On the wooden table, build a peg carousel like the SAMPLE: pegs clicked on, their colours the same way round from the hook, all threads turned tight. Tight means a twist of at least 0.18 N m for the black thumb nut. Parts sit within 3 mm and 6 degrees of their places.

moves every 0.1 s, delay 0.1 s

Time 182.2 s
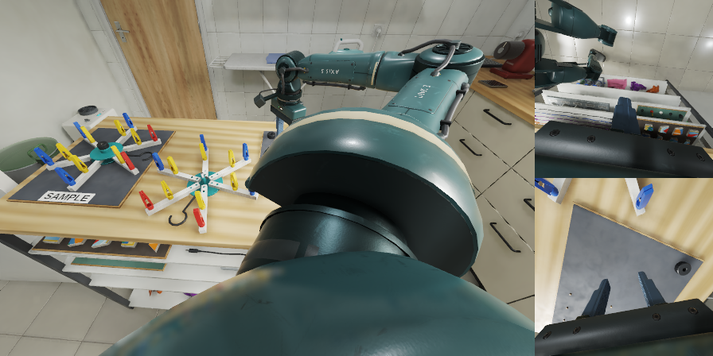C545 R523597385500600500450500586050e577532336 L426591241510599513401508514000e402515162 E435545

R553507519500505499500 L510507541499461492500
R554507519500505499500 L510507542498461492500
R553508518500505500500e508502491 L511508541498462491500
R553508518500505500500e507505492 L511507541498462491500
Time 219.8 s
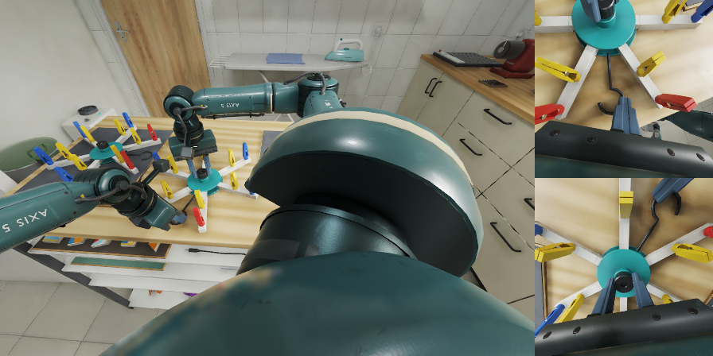C545 R456607356500600500408500460030e531550357 L449615322524592532580500440000e424534237 E435545

R500500501500522500500
R500500501500541500500
R500500501500551500500e499497500
R500500501499553500500
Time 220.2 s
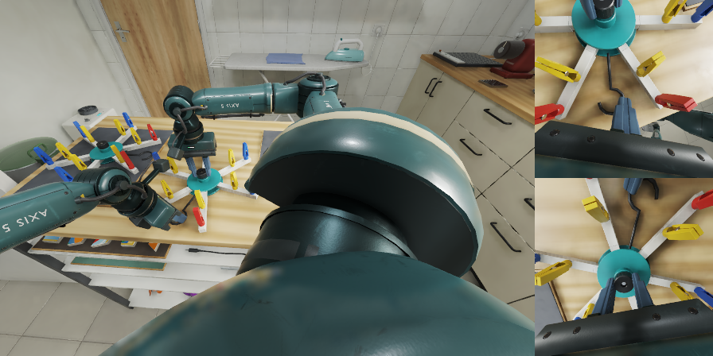C545 R456607356500600500400500498029e531550357 L449615322524592532580500440000e424534237 E435545

R500500501499554500500
R500500500499554500500 L500504499
R500500500499554500500
R500500500499553500500
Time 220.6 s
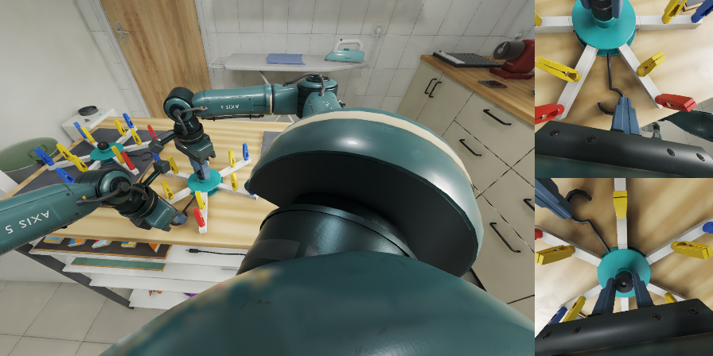C545 R456608356500600500429500570029e531551357 L449616322524592532580500440000e424534237 E435545

R500500500499554500500
R500500500499554500500
R500500500499553500500
R500500500499553500500
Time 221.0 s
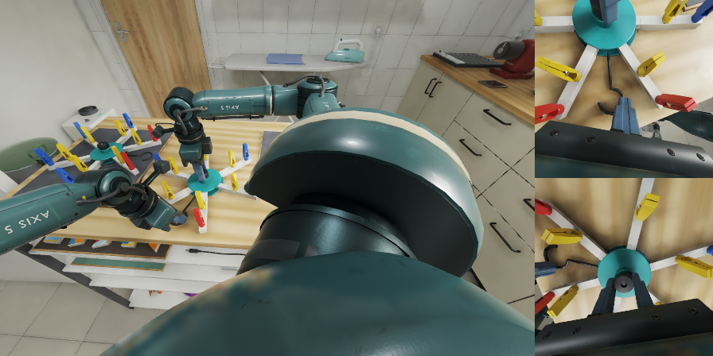C545 R456608357500600500509500600029e531552357 L449616322524592532580500440000e424534237 E435545

R500500500499553500500e501498500
R500500500499554500500
R500500499499553501500
R499500499499553501500
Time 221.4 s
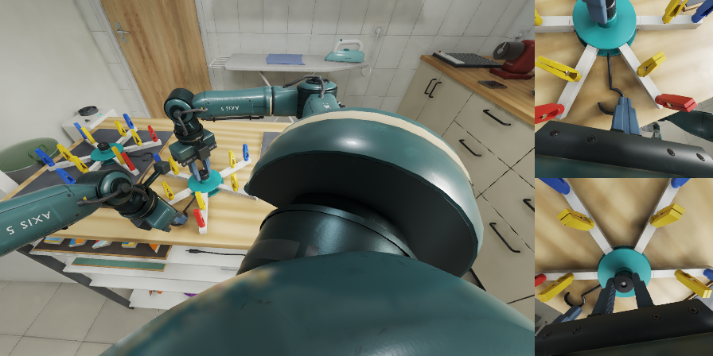C545 R457609357500600501577499564029e531552357 L449616322524592532580500440000e424535237 E435545

R499500499499553500500
R499500499499553500500
R499500499499553501500
R499500499499554501500
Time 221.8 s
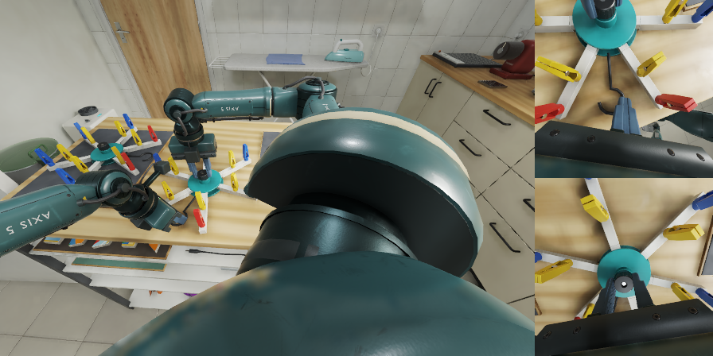C545 R457609357501600501600499501029e531552357 L449616322524592532580500440000e424535237 E435545

R499500499499554501500e501496501
R499500499499553501500
R499500499499553501500
R499500499499549501500
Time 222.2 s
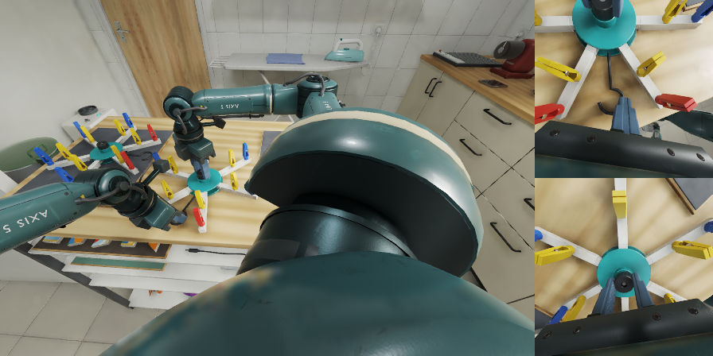C545 R457608357501600500572500430029e531551357 L449615322524592532580500440000e424534237 E435545

R499500499499532501500
hold
hold
hold
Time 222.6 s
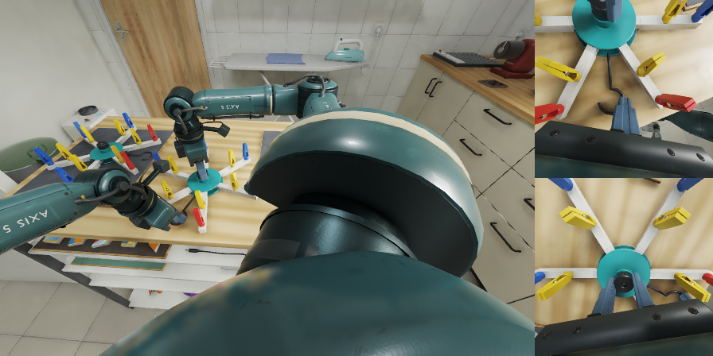C545 R457608357500600500540500408029e531551357 L449615322524592532580500440000e424534237 E435545

R498500500500500501513
hold
R499500500
hold
R500500500500487500500
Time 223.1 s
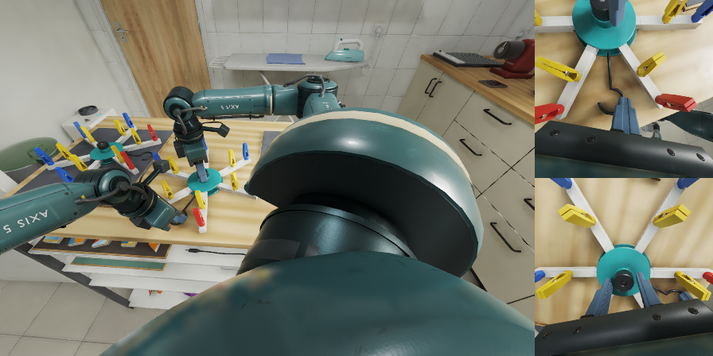C545 R456608356500600500540500408042e531551357 L449615322524592532580500440000e424534237 E435545

R500500500500465499500
R500500501500449499500
R500501501500444500500
R500501500501443500500
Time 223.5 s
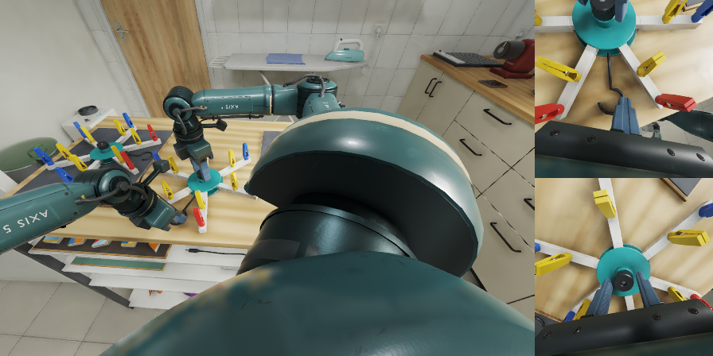C545 R456607356500600500575500434042e531551357 L449615322524592532580500440000e424534237 E435545

R500500500501443500500
R500500500501443500500
R500501501500443500500
R500501501500443500500
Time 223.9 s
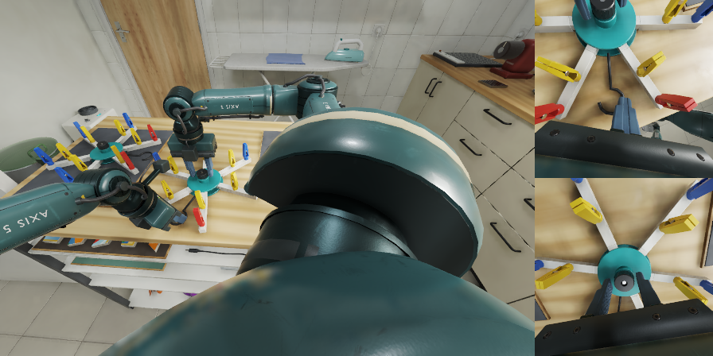C545 R456607356500600500599500511042e531551357 L449615322524592532580500440000e424534237 E435545

R500500500501443500500e500497500
R500500500501443500500
R499500501501443500500
R499501501501444500500
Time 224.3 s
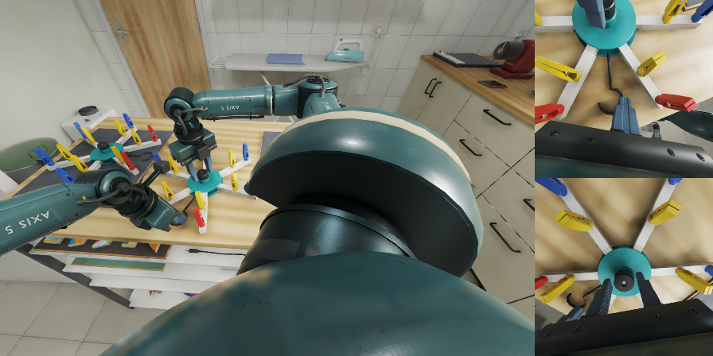C545 R457608356500600500558500582042e531551357 L449616322524592532580500440000e424535237 E435545

R500500500500444500500
R500500500500443500500
R500500501501444500500
R500501500501443500500
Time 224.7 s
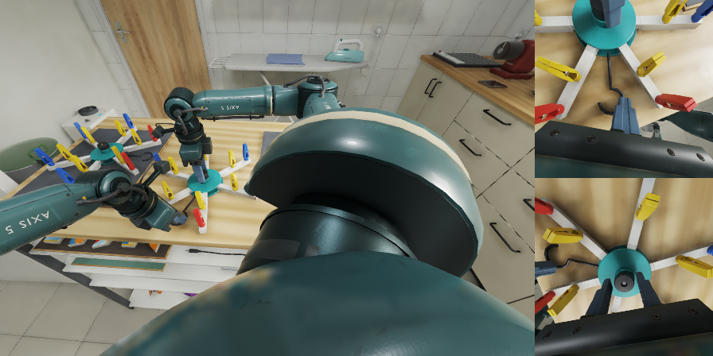C545 R456608356500600500479500598042e531552357 L449616322524592532580500440000e424534237 E435545

R500501500501443499500e499495501
R500500500501442499500
R500499501500443500500
R500501500500443500500
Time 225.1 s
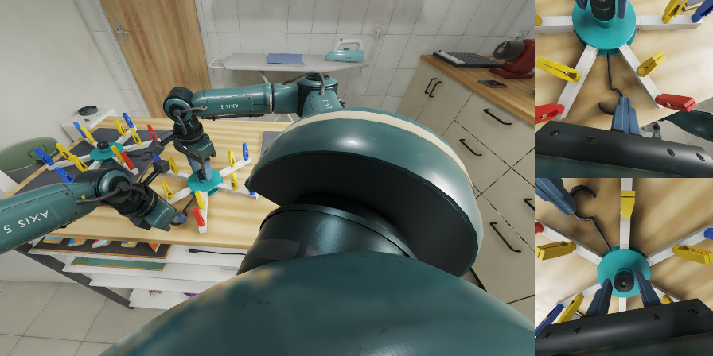C545 R456607356500600501408500539042e531550357 L449615322524592532580500440000e424534237 E435545

R500501501500444500500
R499500500501443500500
R500500500501443500500
R500501500501442499500
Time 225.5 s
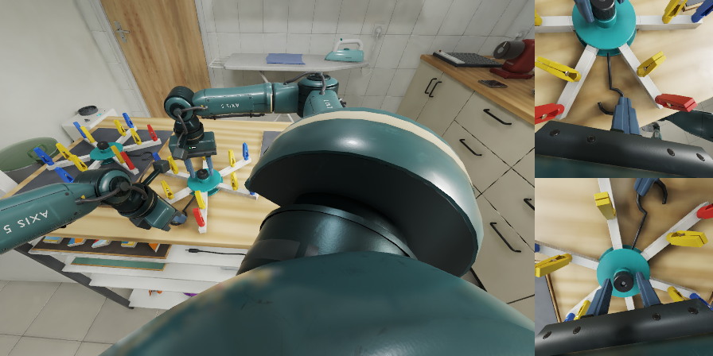C545 R456608356500600500405500469042e531550357 L449615322524592532580500440000e424534237 E435545

R500501501501443499500
R499500501500455500500
R500500500500478500500
R500500500
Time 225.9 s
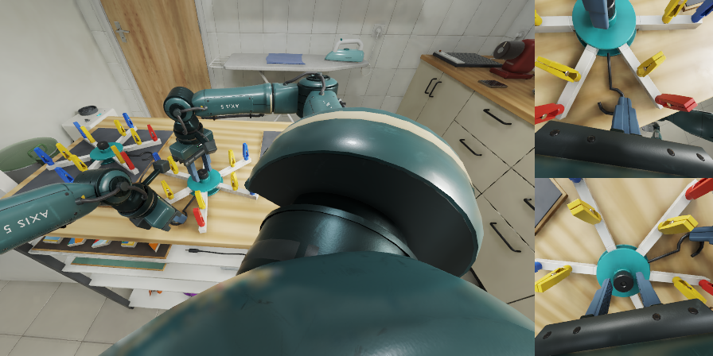C545 R456608356500600500455500411042e531550357 L449615322524592532580500440000e424534237 E435545

hold
R500500501500500500496
hold
R500501500500500500496
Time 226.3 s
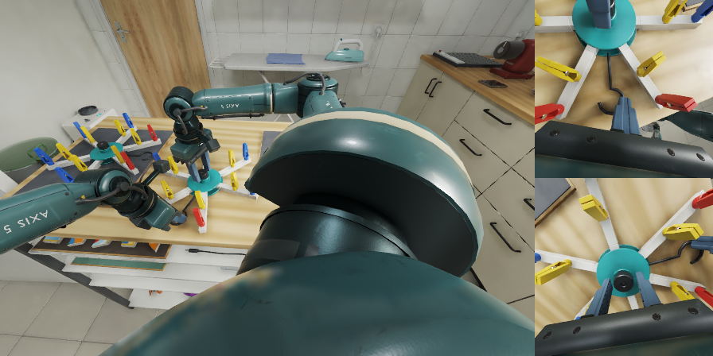C545 R457608357500600500459500409038e531550357 L449615322524592532580500440000e424534237 E435545

R499501500
R499501500500500500496
hold
R500500500500500500496
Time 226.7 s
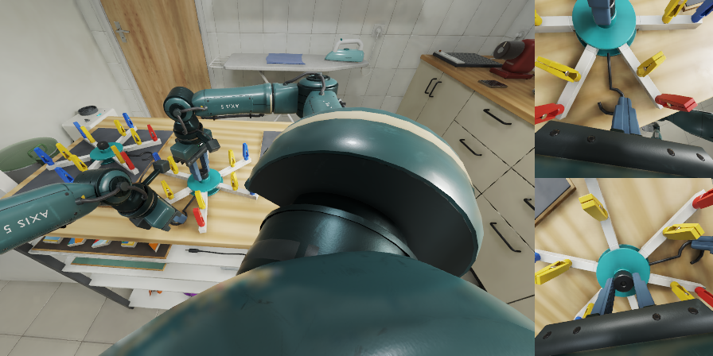C545 R456608356500600500459500409031e531550357 L449615322524592532580500440000e424534237 E435545

hold
hold
hold
R500500500499513500496
R500500500499535500500
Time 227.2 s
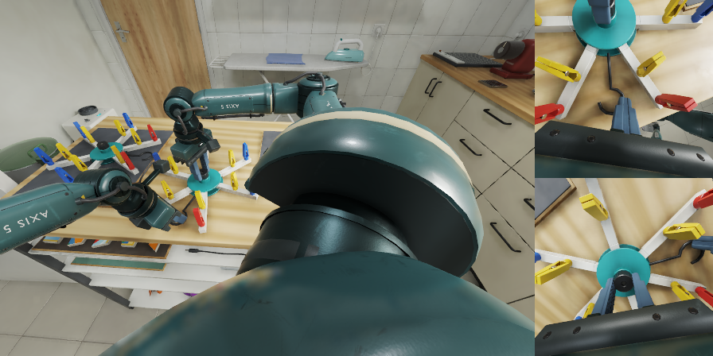C545 R456608357500600501459500409030e531550357 L449615322524592532580500440000e424534237 E435545

R500500500499551500500
R500500500499556500500
R500500500499557501500e500498500
R499500500499557501500
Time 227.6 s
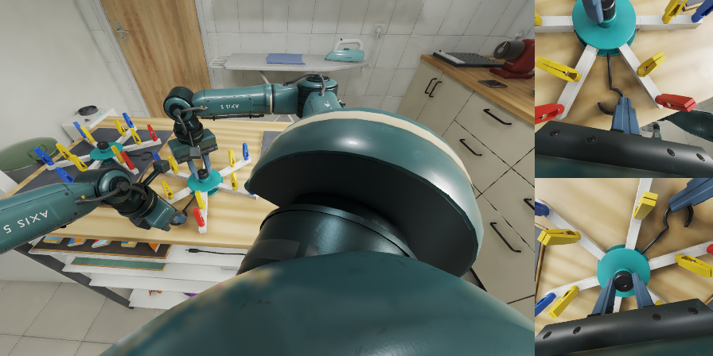C545 R457608357500600500413500451030e531551357 L449615322524592532580500440000e424534237 E435545

R499500500499557501500
R499500500499557500500
R499500500499557500500
R499500500500557500500
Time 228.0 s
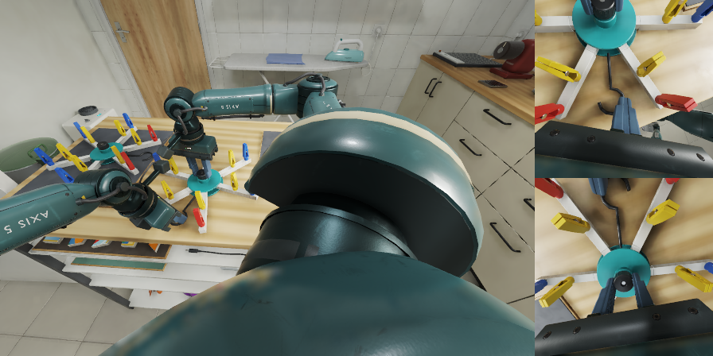C545 R457608357500600500409500542029e531551357 L449615322524592532580500440000e424534237 E435545

R499500500500558500500
R500500500499557501500e501498500
R500500500499556501500
R500500500499557500500
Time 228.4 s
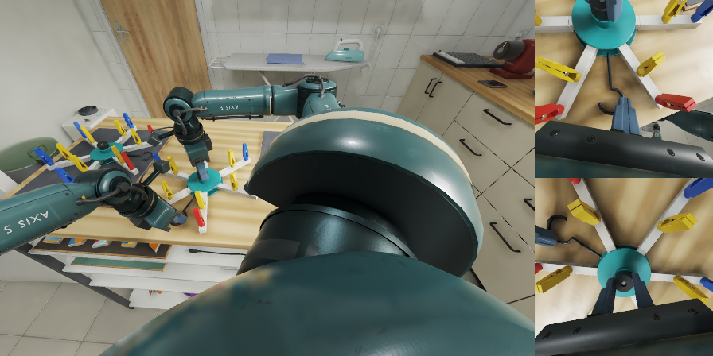C545 R457608357500600500461500592029e531551357 L449615322524592532580500440000e424534237 E435545

R500500500499557500500
R500500500499557500500
R499500500499557500500
R499500500499557501500
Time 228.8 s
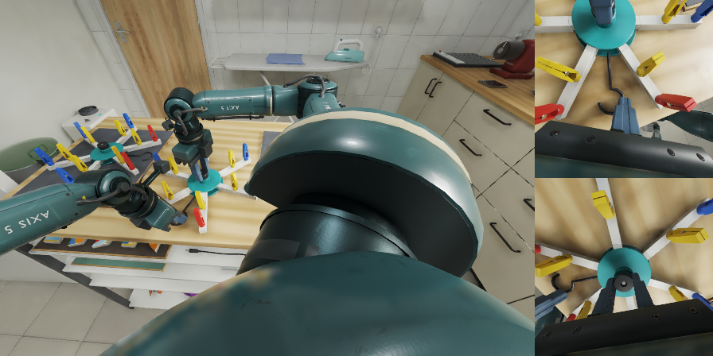C545 R457608356500600500542500591029e531552357 L449616322524592532580500440000e424534237 E435545

R500499500499557501500e501498500
R500500500499557501500
R500500500499557500500
R500500500499558500500
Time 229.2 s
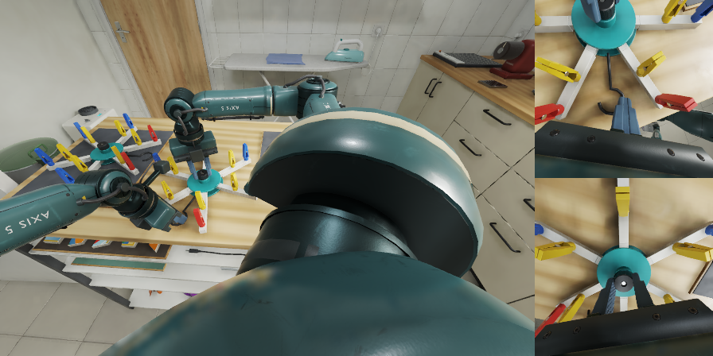C545 R457608356500600500595500530029e531552357 L449616322524592532580500440000e424534237 E435545

R499500500499557500500
R499499500499556500500
R500499500499556501500e501498500
R500499500499557501500
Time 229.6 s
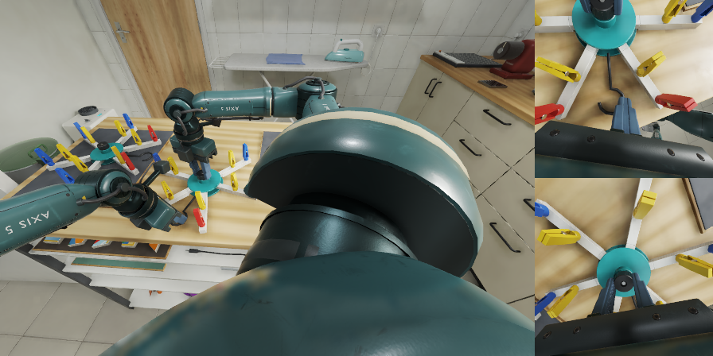C545 R456608356500600500586500449029e531553357 L449616322524592532580500440000e424534237 E435545

R500499500499545500500
R499500500500523500500
hold
R500499500
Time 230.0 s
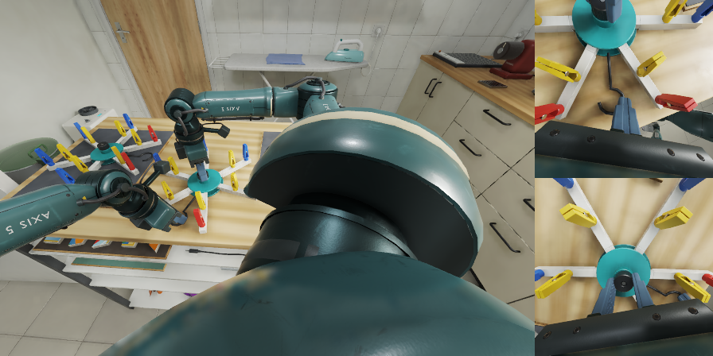C545 R456609356500600500540500409029e531553357 L449616322524592532580500440000e424535237 E435545

hold
hold
R499500501
hold
hold
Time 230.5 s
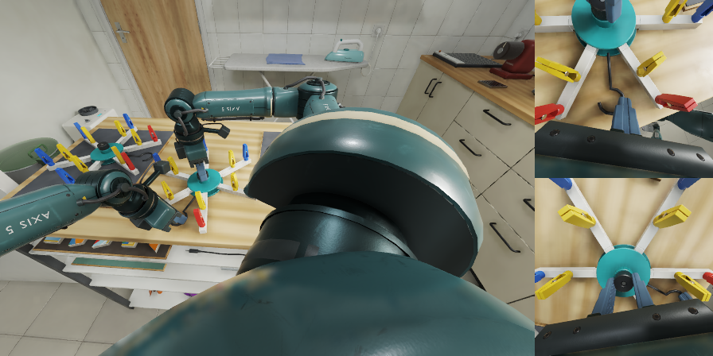C545 R456609356500600500540500408029e531553357 L449616322524592532580500440000e424535237 E435545

R499499500500500500500
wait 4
R500498500
hold
hold
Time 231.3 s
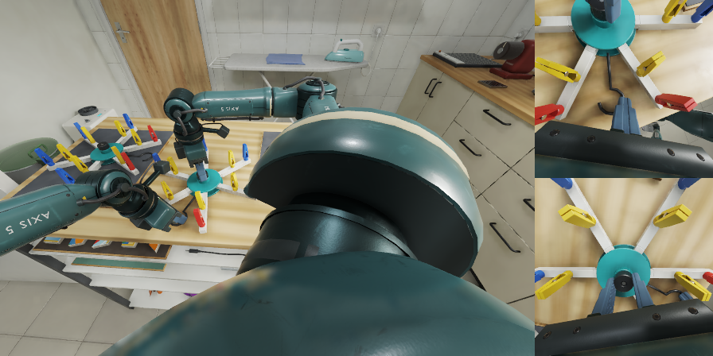C545 R456608356500600500540500408029e531553357 L449616322524592532580500440000e424535237 E435545

hold
R500499500499500500513
hold
R500500500
